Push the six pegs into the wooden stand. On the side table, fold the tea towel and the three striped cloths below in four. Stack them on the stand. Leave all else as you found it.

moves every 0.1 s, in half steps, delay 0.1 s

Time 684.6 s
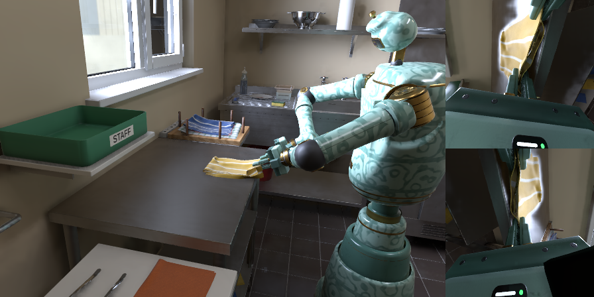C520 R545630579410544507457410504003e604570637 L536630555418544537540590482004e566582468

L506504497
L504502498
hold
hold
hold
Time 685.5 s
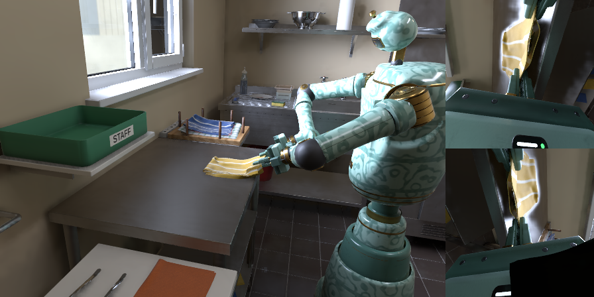C520 R544625579411544507456410503003e603567637 L536627555418544537540590482004e566581467

R475436506 L476438505500500497500
R473436505 L473440505500500497500
R469438506e497450506 L469440506
R465440508500500497500 L468442508499500499500
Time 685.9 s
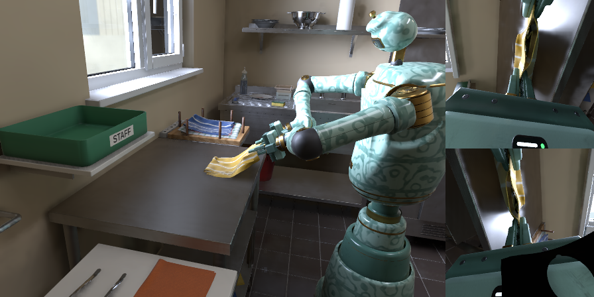C520 R539613580411545507455411503003e603557640 L531615556419545537541589481004e562573467

R462442508 L465444508
R461444509 L463444509e489458503
R459444508 L462446508e490456504
R459446508 L462448508
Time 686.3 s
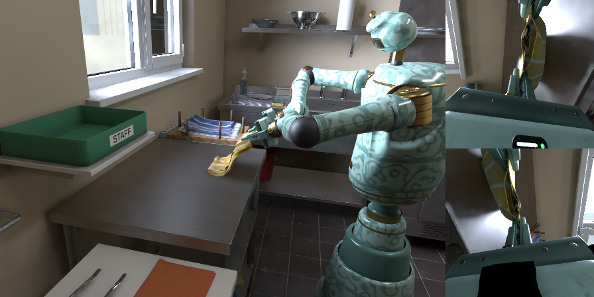C520 R529599583412546507454411503003e602546641 L522601558419546537542589481004e560564467

R458446509 L462446508500500497500
R458446509500500497500 L462448508
R456446508e500460492 L459448508
R455446507e497464486 L456450508
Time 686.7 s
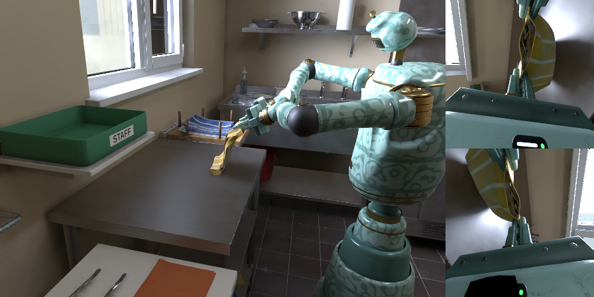C520 R520588585412547507453412503003e603539640 L513590560420547536543588481004e558556468

R454448508e498468487 L456450508
R455448509 L458450507
R455450509 L458450507499500499500
R456448508 L456450508
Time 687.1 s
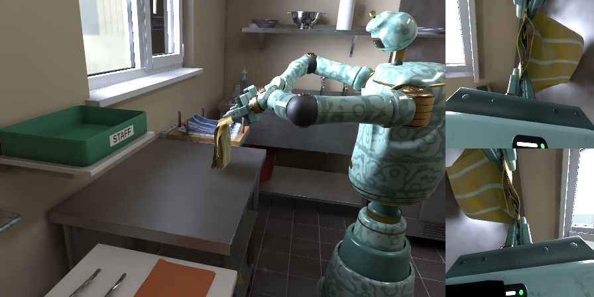C520 R510577587412548507452412503003e602531637 L503580562420547536543588480004e558550470

R456448508500500497500 L459448508
R456446508 L461446507
R461444507 L462444508501500499500
R462442508 L461444507
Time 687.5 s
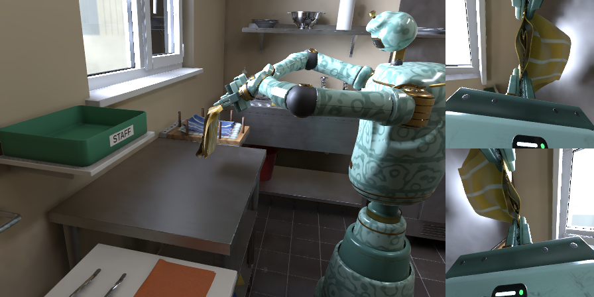C520 R500566589413549507451413504003e601527633 L493569564420548536544588480004e557544474

R462442508 L463442506e502466524
R462442505500500500500 L463442506500500500500
R463440506 L463440506
R465442505 L466440506499500499500
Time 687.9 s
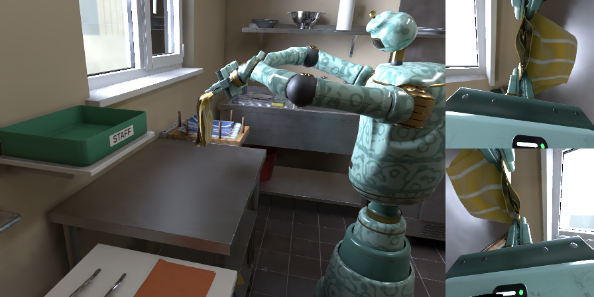C520 R491553590413549506451413503003e599523627 L485557566421549536545587480004e558537479

R469446506500500500500 L472446506
R475454506 L476452505
R480464503 L480462503
R486472500 L486472500
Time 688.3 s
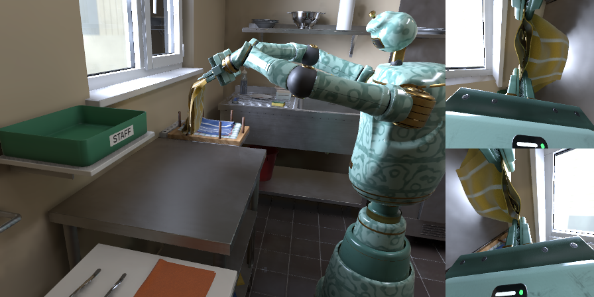C520 R484542592414550506450413504003e597522620 L478546567421550535546587479004e559532486

R494484500 L494484500
hold
hold
hold
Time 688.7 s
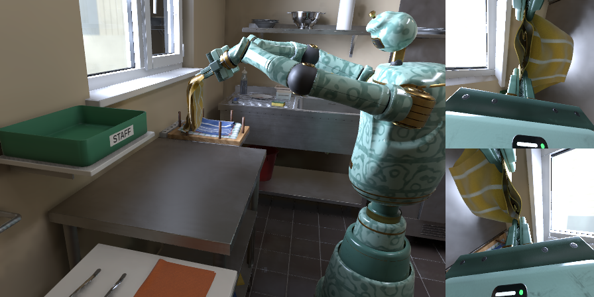C520 R483540591413550506451413504003e596521618 L477543567421550535545587479004e560531489

hold
hold
Re501490496
R503498500
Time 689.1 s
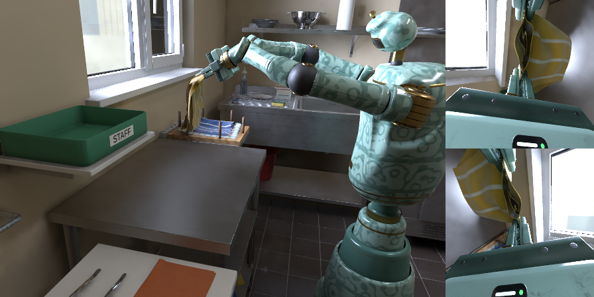C520 R483540592413550506451413504003e596521618 L477543567421550535545587479004e560531489

hold
hold
hold
hold
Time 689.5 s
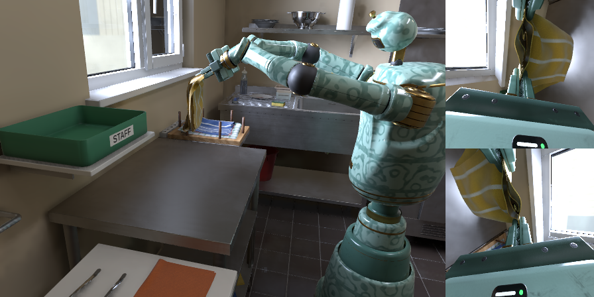C520 R483540592413550506451413504003e596520617 L477543567421550535545587479004e560531489

hold
hold
hold
hold
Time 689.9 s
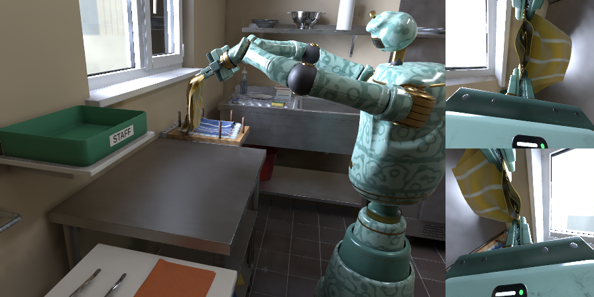C520 R483540592413549506451413504003e596520617 L477543567421550535545587480004e560531489

hold
B501498500
B502494500
B504490500
B507486500
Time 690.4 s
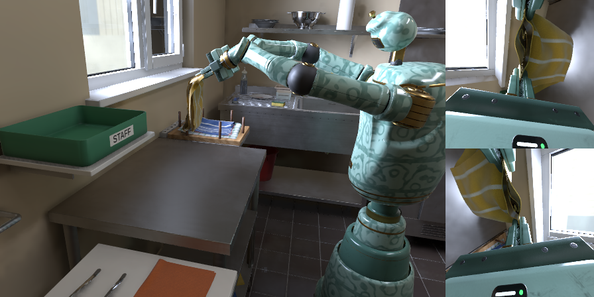C520 R483540592413549507451413503003e596520619 L477543568421550535545587480004e560531490

B509481500
B511476500
B512473500
B514469500
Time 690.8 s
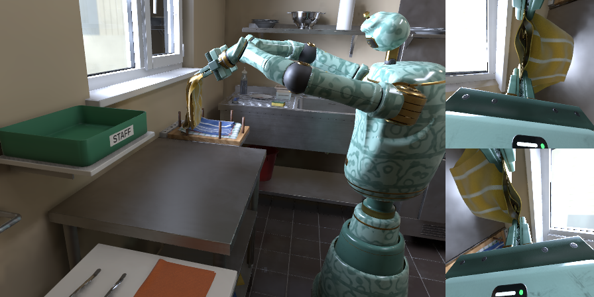C520 R481540601413550507451413503003e595520627 L475543577421550535545587480004e558531499

B516465500
B517463500
B518460500
B520457501
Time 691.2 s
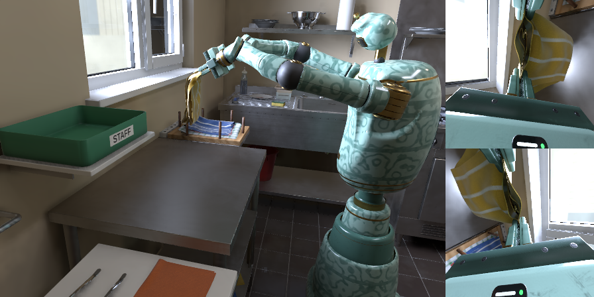C520 R479540615413549506451413504003e592520643 L473543590421550535545587480004e555531514

B521456501
B521454500
B521453500
B522452500
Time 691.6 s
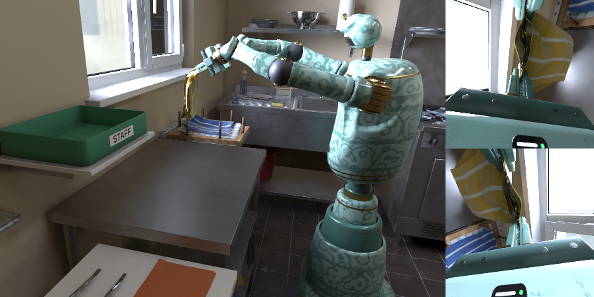C520 R475540638413550506451413503003e588520664 L468543613421550535545587480004e552531535

B522452500
B522452500
B521453500
B521454500
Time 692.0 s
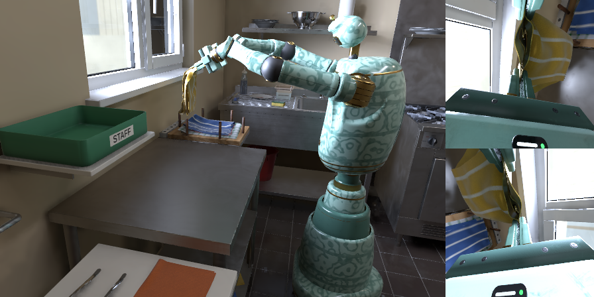C520 R471540661413550506451413504003e584520687 L464543636421550535545587480004e548531558

B520455500
B520457501
B519460500
B517462500
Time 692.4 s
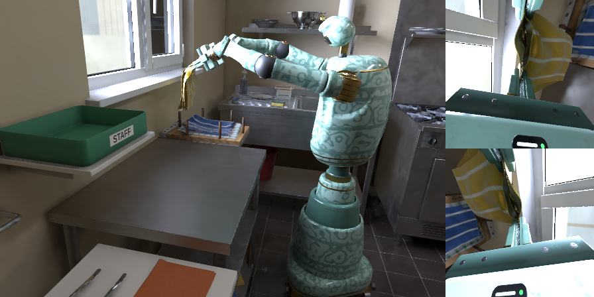C520 R467540682413549506451413504003e580520708 L461543657421550535545587480004e544531579

B516465500
B515468500
B513472500
B510476500
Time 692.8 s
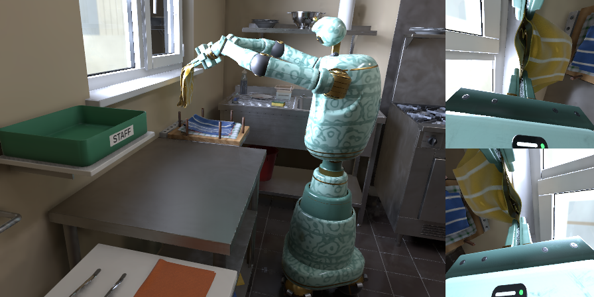C520 R464540699413549506451413504003e577520725 L458543674421550535545587480004e541531596

B509480500
B507485500
B505489500
B503494500
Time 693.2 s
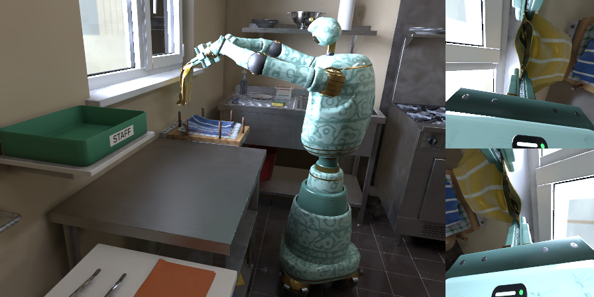C520 R462540708413549506451413504003e576520734 L456543684421550535545587480004e539531605

hold
hold
hold
hold
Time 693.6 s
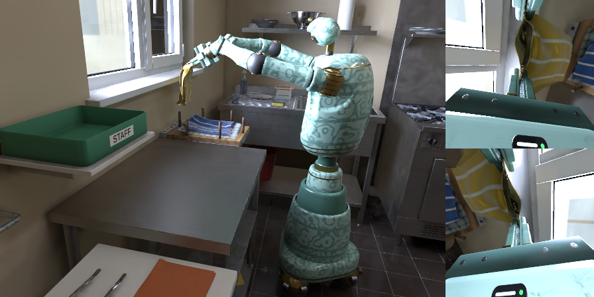C520 R462540710413549506451413503003e575520736 L456543685421550535545587480004e539531607

hold
hold
hold
hold
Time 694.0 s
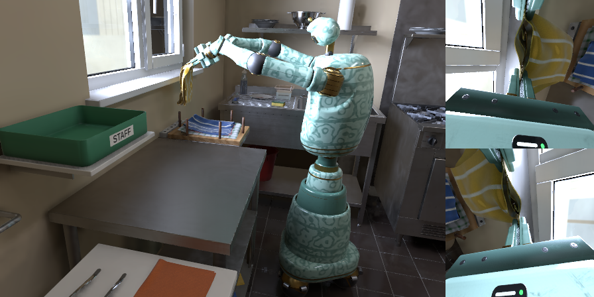C520 R462540710413550506451413503003e575520736 L456543685421550535545587480004e539531607

hold
hold
R501512501 L501512501
R503526506 L503526506
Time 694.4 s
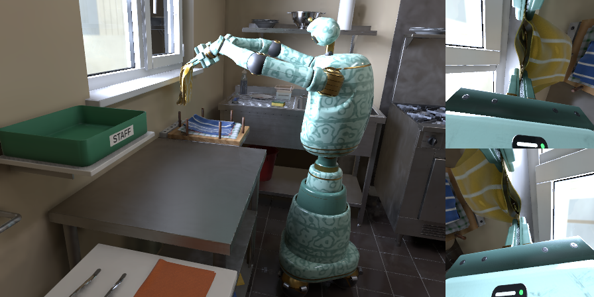C520 R462540710413549506451413503003e575520736 L456543685421550535545587480004e539531607

R502542510 L502540510
R502552510 L502550510
R503556508 L503556508
R504556507 L503556506
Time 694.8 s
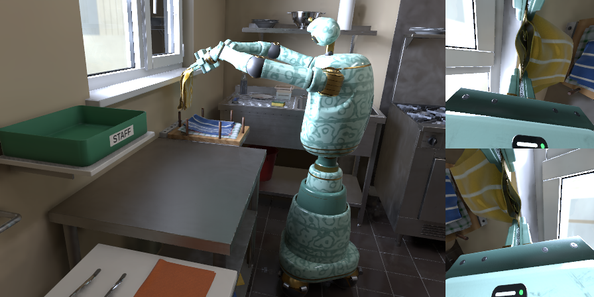C520 R462548711413549506451413504003e575524739 L456552687421550535545587480004e538535607

R506556503499500499500 L504556501
R507556501e500514508 L506556500
R513556498e499516510 L513554498
R520552494e502518516 L518552495
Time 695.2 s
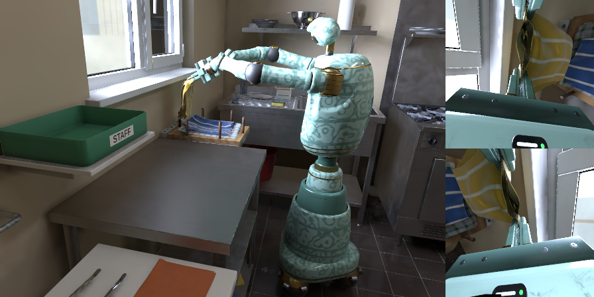C520 R463561712413550506450413504003e575528742 L457564688421550535545587480004e537542606

R528548491e506514520 L527546492
R537544491 L535544489
R542540488501500499500 L539540488500500497500
R542538488500500497500 L541538486
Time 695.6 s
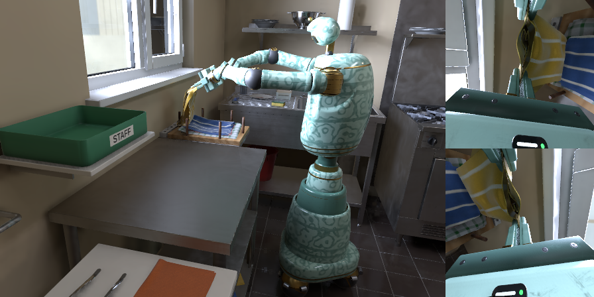C520 R468572711413550506451413504003e576531746 L462575686421549536545587480004e537547601

R544538486500500497500 L542536488497500497500
R545536488500500497500 L544536486
R546534486500500497500 L544532486e501510473
R545532485 L542530488
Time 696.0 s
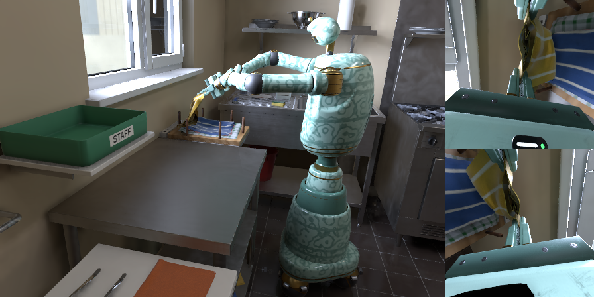C520 R478580708414551506449414504003e577534750 L471583683421551535546586479004e537551595

R541530486 L538528486
R535526489e502504504 L532524489
R528520491e503502506 L527518492
R520512491 L520514494
